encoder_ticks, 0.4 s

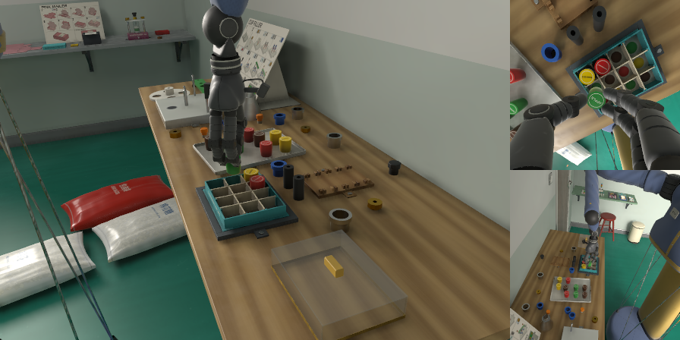R joints 92 47 -125 127 -61 -19 -52, 519 -246 98, 1 1 -100, -79 -61 -1, 25, tips 0 -24 177, 15 23 178, -15 22 178. Torso joints 883. Camera 92 -931 460, 52 73 -45, 80 -60 -4
3089,2578,630,3498,1350,1829,1457,25,0,-24,177,15,23,178,-15,22,178,883

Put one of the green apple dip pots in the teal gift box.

3043,2569,625,3462,1378,1801,1425,10,0,-20,175,15,20,177,-15,18,177,883
